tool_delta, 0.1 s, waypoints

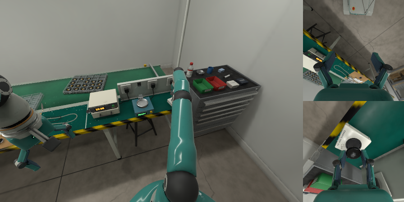R 196 633 732, 8 99 14, -90 1 43, 42. L -292 358 159, 0 100 0, -48 0 -88, 96. Camera 725, 0 69 73, 100 0 0

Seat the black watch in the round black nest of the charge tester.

R502501515499498500490 L500500500
